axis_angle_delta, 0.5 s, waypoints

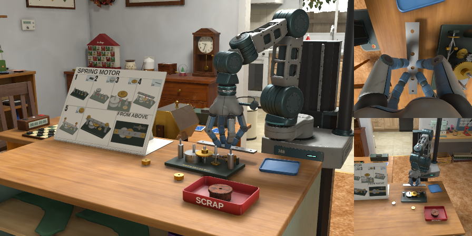R 439 -127 48, 0 0 -100, 66 -75 0, 31, tips 0 -26 156, 24 0 156, 0 24 156, -26 0 156. Base. Camera 1602 385 423, -84 -50 -23, -51 86 -1

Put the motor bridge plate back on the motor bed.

position: 9.3 -0.9 6.0; rotation: 0.90 -0.30 0.33 0.4; gripper: 1.6; thumb: 0.0 1.3 -0.6; index: -2.2 0.0 -1.1; middle: 0.0 -2.2 -1.1; ring: 2.3 0.0 -1.1
